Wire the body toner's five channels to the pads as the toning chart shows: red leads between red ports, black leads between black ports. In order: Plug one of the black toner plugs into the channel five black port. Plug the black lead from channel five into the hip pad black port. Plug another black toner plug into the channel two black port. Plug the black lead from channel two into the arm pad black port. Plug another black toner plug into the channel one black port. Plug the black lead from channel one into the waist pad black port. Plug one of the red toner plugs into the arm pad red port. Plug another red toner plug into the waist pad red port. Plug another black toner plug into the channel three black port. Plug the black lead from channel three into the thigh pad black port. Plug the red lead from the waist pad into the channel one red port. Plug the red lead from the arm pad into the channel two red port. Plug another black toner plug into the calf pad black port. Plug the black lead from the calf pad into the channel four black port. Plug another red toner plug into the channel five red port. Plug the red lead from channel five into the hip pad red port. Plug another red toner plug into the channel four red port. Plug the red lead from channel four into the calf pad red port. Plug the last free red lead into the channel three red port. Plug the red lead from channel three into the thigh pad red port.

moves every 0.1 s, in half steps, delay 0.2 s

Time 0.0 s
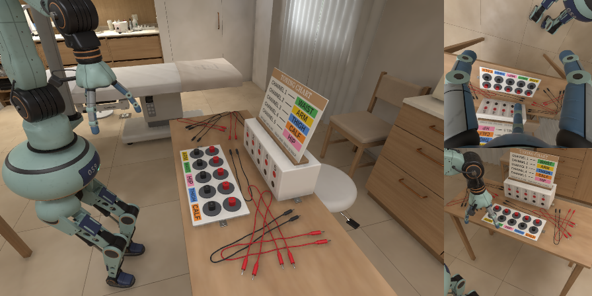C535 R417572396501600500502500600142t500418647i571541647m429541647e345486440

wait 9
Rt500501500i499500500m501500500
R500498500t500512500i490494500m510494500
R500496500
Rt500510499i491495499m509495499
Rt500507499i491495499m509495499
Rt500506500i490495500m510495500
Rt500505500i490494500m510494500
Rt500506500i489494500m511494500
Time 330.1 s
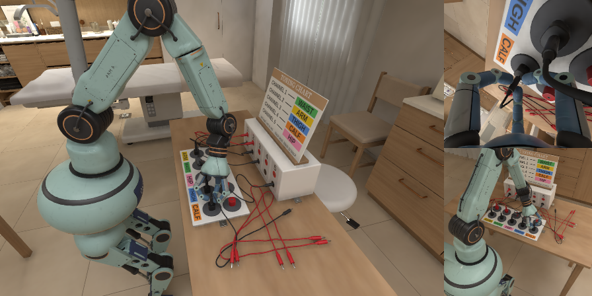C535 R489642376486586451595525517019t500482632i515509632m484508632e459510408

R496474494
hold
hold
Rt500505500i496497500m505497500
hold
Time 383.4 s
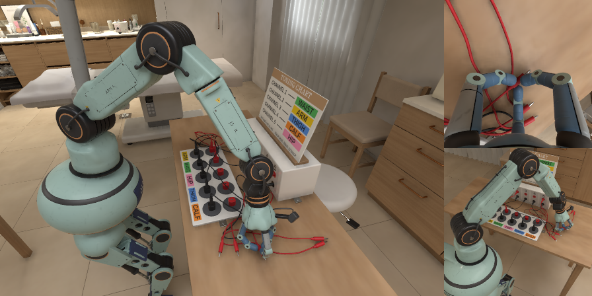C535 R525652338508593465426482436011t500488633i511506631m486508633e470526383

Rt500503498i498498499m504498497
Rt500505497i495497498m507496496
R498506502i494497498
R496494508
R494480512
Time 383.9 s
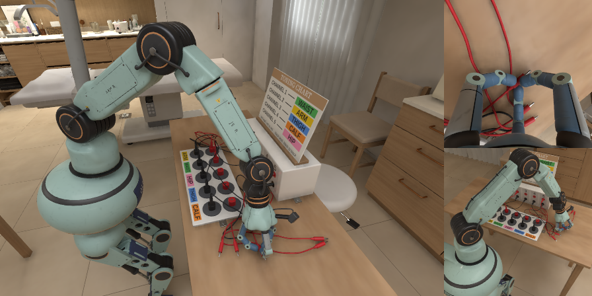C535 R525652338508593465426482436009t500489632i508505629m487509633e470526383

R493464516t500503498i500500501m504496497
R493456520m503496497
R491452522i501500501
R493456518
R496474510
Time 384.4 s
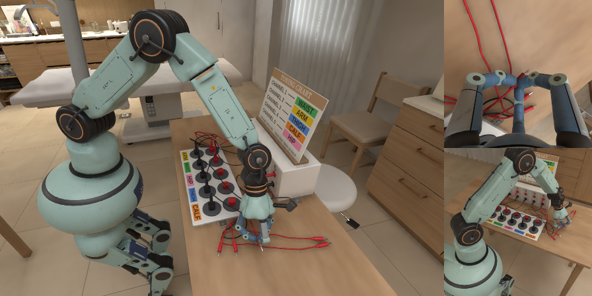C535 R523642343508593465426482435006t500489632i506504629m488509632e465519387

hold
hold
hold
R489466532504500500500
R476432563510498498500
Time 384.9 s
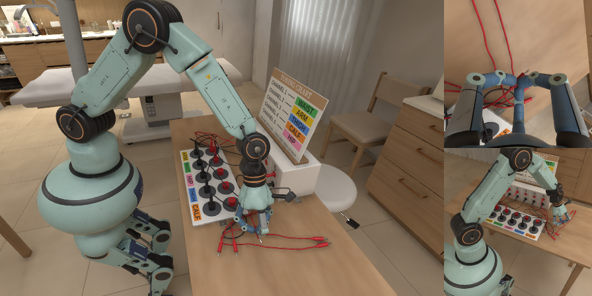C535 R522638345508593465426482436006t500489632i507504629m488509632e463517388

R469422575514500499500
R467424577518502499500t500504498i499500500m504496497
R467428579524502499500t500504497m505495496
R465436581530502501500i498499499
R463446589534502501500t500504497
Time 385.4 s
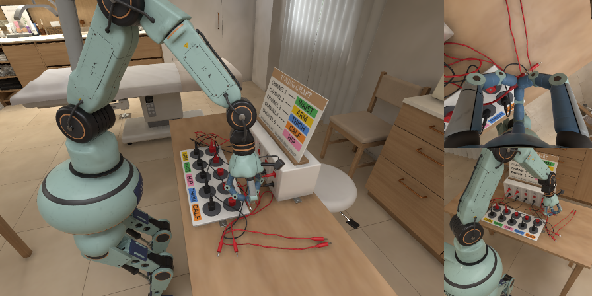C535 R514618366510598481425495434006t500489632i506504629m488509632e447501397

R462456597538500501500
R466472601542498504500
R468488603546498506500i500500501
R470502603546496508500
R474512605546494510500
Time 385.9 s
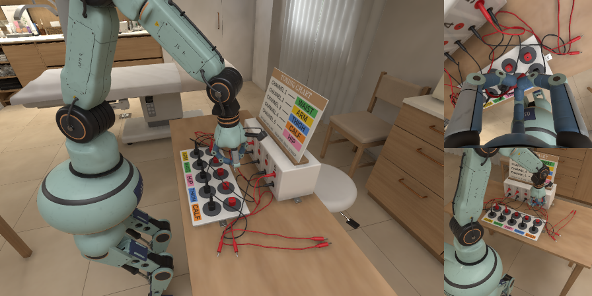C535 R505610394508598517426517435005t500489632i505503628m489509632e435494401

R480528603544494512500
R488546596542494514500
R495570578535496517500
R498588556527498519500
R483580527519502521500
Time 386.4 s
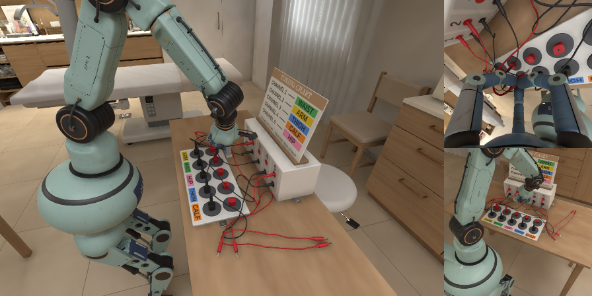C535 R501620418496588548426530439005t500489632i505503628m488509632e446501401

R468562507511506518500
R472534497506504510500
R482516495502502506500t500504498i501500501m504496497
hold
R498502500
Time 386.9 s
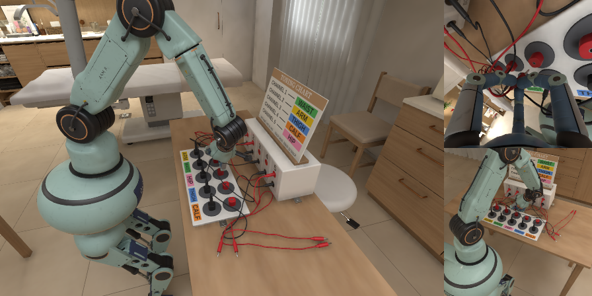C535 R495634421486581556421525444006t500489632i505503628m488509632e458510398

hold
hold
R508510496
R514518495
R508516498
R498512504
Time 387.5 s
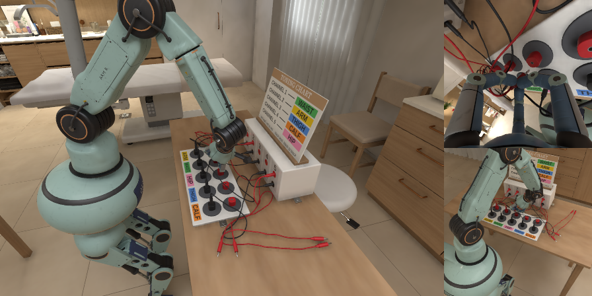C535 R496636421486581556421525444006t500489633i506503629m488509633e460512397

R492510506
R494508504
R496506500
R500506498
R502502496498498498500
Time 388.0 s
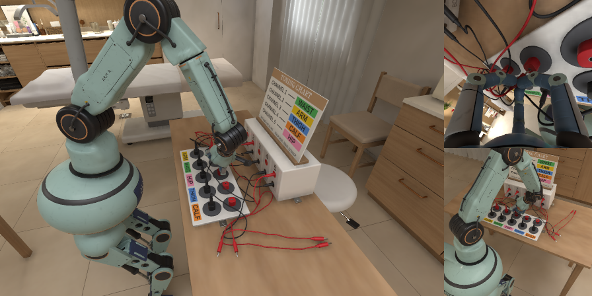C535 R496639421486582556421525444006t500489633i506503628m489509633e461513398

R502500494494496494500
R502500492494494494500
R504502490494494496500
R504504488494494496500
R504504488494494494500t500505497i499500500m505495497
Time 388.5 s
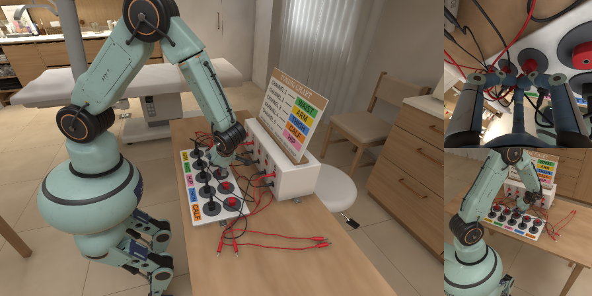C535 R496639420487584553424526440006t500489633i506503629m488509632e460512398

R502506490i498499499m506495496
R502506494
R502506498
R500504502t500506497
hold
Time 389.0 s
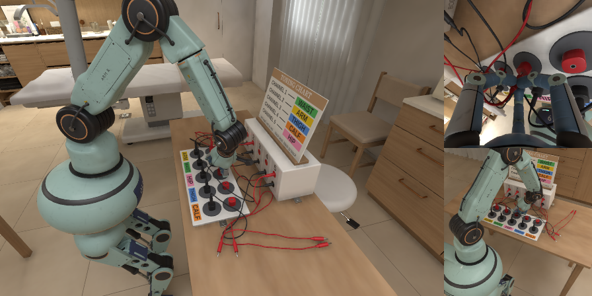C535 R497640418488586550427526437005t500489633i505503629m488509632e460512398

hold
hold
R500512500t500510493i493496495m512491491
R498520500t500513491i490494492m516489487
R500516500t500509493i494496495m512491490
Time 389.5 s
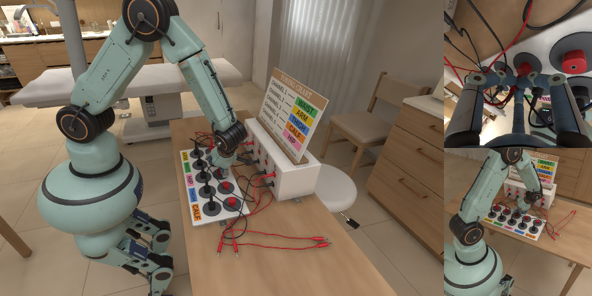C535 R497640418488586550427526437005t500489633i505503629m488509632e461513398

R500512500t500500497i503502501m504496496
Rt500494499i510506505m498500500
R500506500t500494500i512507506m497501501
Rt500494501m496502501
R500498502t500498501i504502502m497502501
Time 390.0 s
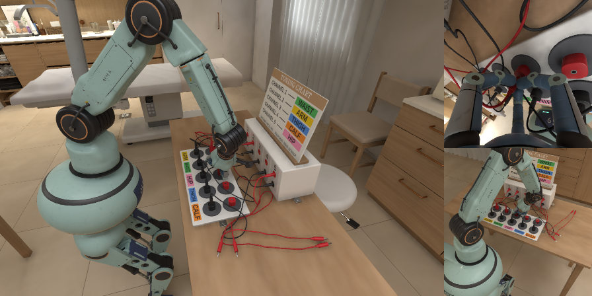C535 R497643418488586550427526437014t500484632i511507631m487508632e462514398

R498482506m499501501
R498466508t500501500
R498470506m501500500
R500484502
hold
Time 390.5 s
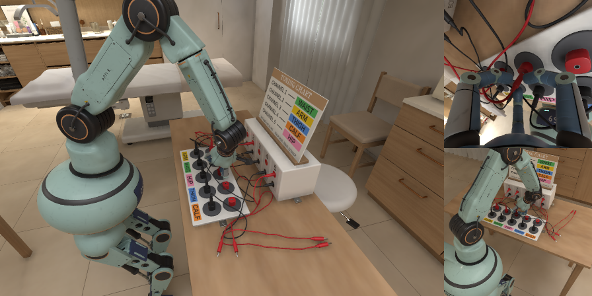C535 R497638419488586550427526437020t500482633i515509633m484509633e458510399

hold
Rt500505500i495497500m505497500
hold
Rt500504500i495497500
Rt500504500i495497500m505497500
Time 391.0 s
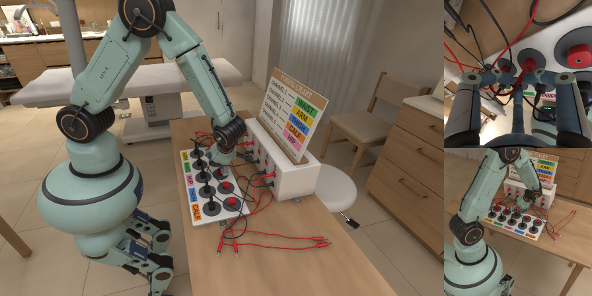C535 R497637419488586550427526437012t500486633i512507633m488507633e458510399

Rt500504500i500500499
Rt500504500m500500499
Rt500500499i497499498m502499498
Rt500506495i488493493m511493491
Rt500511491i482490486m518489485
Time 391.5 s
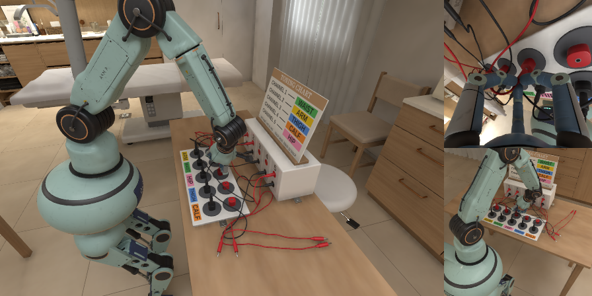C535 R497637419488586550427526437007t500491633i511506632m490506634e458510399

Rt500512491i481490485m519489484
Ri482490485
R500504502t500512490i482490485
R500510502t500513490i482490485m519489483
R500516500t500514490i484491487m519489482
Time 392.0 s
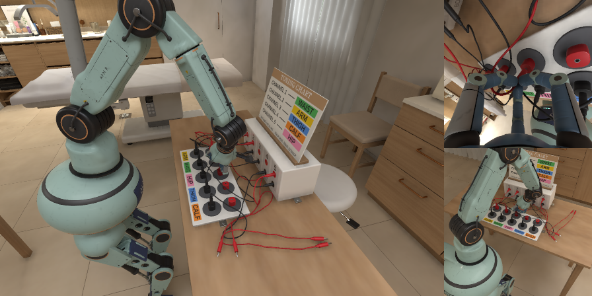C535 R497637419488586550427526437001t500491632i506503629m492505633e458510399

R500522500t500514489i484491487m520489481
R500526500t500515489m521489481
R500522502t500515488i483491486m521488480
R500522504
Rt500517487i482490485m523488479
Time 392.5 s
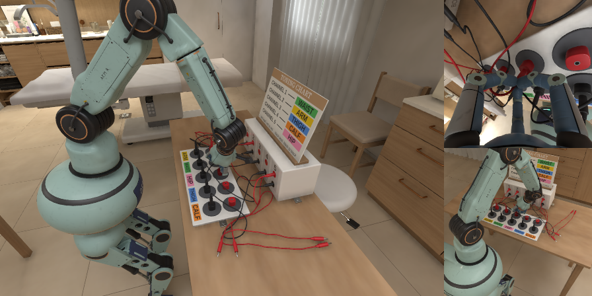C535 R497638419488586550427526437001t500490632i506503628m491504632e459511398

R500522504
R500520506m524488478
R502508504t500518486i481490484
R502498504
Rt500512490i487493490m518491484
R500504504t500500497i500500499m505498494
R500506502t500491501i509505503m494504499
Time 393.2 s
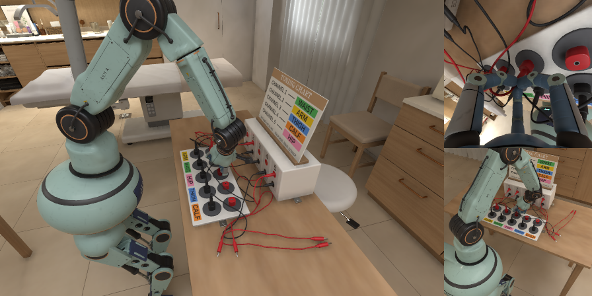C535 R497638419488586550427526437001t500491632i505503629m491505633e459511399

R500504500t500490501i511507504m493505500
R502496492t500491502i512507505m492505501
R503488484t500497500i506504503m496502501
R503486484i501501501
R504490490t500501500i499499500
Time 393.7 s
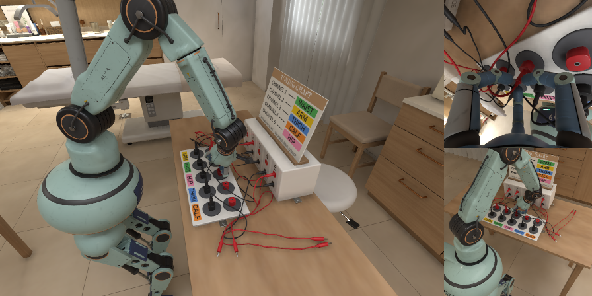C535 R497638418488586550427526437022t500481633i516510632m484509632e459511398

R502494496m501500500
R500498498
hold
hold
R504490488
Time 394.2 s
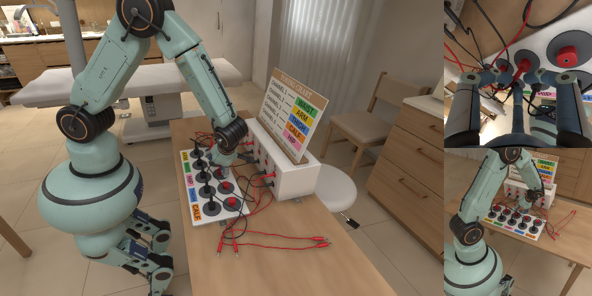C535 R497636416488586550426526437021t500481633i516509633m484509632e458510397

R507474476498500500500
R509440466488502492500
R512410458477504485500
R512406442465508483500
R513420424458514486500
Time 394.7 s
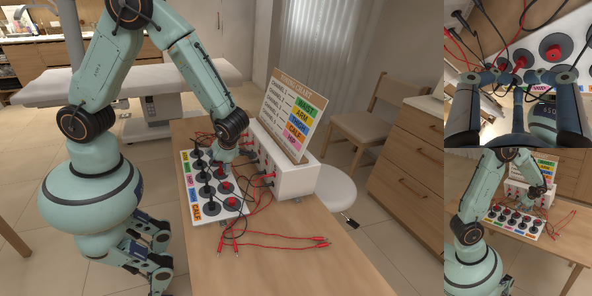C535 R500623408494591542427525436021t500482633i516509633m484509632e448502398

R511438408456520490500
R508454396454524492500
R502472392454528494500
R498490388454530496500
R494514388458528498500
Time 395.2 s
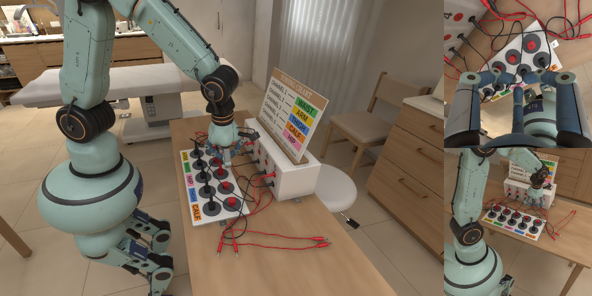C535 R502607382507600503416507446021t500482633i516509633m484509632e431493401

R492532392462526503500
R488554397470524507500
R487572411476520507500
R485592431484514511500
R484604453491510516500
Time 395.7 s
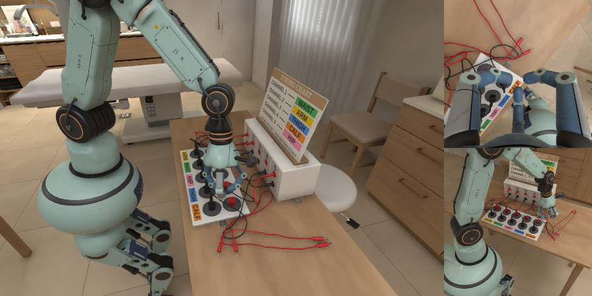C535 R499618353501596472406491467021t500482633i516509633m484509632e440498395

R487596473495506516500
R488578488499502514500
R492550498500500508500
R494528500500500504500
R498510500
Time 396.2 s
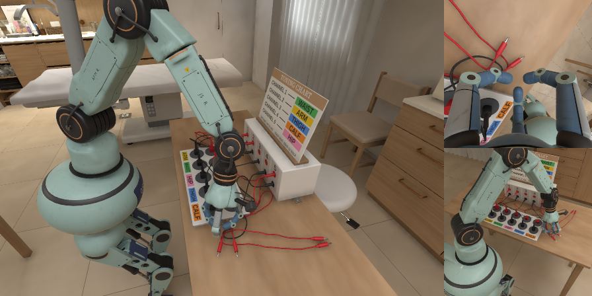C535 R495640345487594469406478473021t500482633i516509633m484509632e457511388

hold
hold
R502510498500504500500
R504520496500508502500
R506524496500510502500
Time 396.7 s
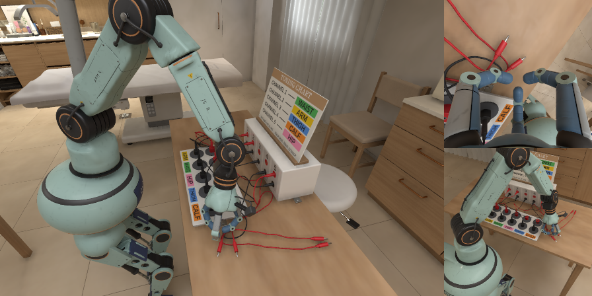C535 R495642345486594469406477474021t500482633i516509633m484509632e458512387

R506524496500508502500
R502526498502506502500
R502526500
R500522500500502500500
R502516498
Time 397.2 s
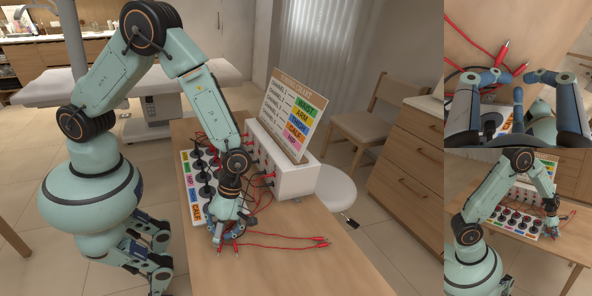C535 R496649344482594471405476480021t500482633i516509633m484509632e463518385

R502510492
R501504486
R501504482
R501508484500500500500
R500512490
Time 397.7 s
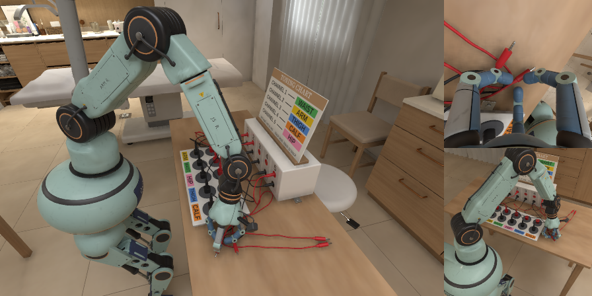C535 R497651342483594471405476480020t500482632i516509633m484509632e465520383

R498514496
R498512496
R498512496t500497502
hold
Rt500496503
